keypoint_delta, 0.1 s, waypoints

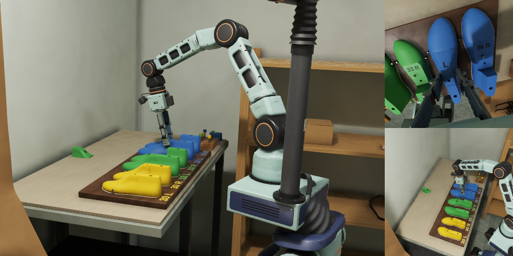R -82 402 1586, 23 97 -6, 25 0 97, 36. Base. Camera 507, 1 22 98, 100 -3 0

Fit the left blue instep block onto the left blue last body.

R500500500496500485504499515 B500501500
